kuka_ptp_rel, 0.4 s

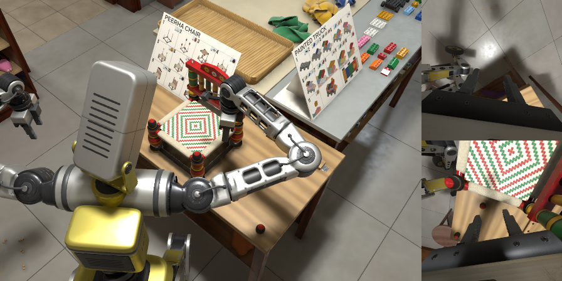R joints 117 71 -97 119 108 -99 -35, 355 -286 926, 1 6 -100, 99 -10 1, 48. L joints 130 83 -117 115 -80 99 -55, 349 380 892, 0 0 -100, 100 6 0, 54. Torso joints 267. Base. Camera -456 -288 1899, 62 4 -78, 7 -100 0

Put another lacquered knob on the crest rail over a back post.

R: PTP_REL {A1 -8.97, A2 9.48, A3 -4.44, A4 12.43, A5 -12.12, A6 6.40, A7 -5.95}
L: PTP_REL {A1 -0.03, A2 -0.04, A3 -0.02, A4 -0.05, A5 0.00, A6 -0.03, A7 -0.02}
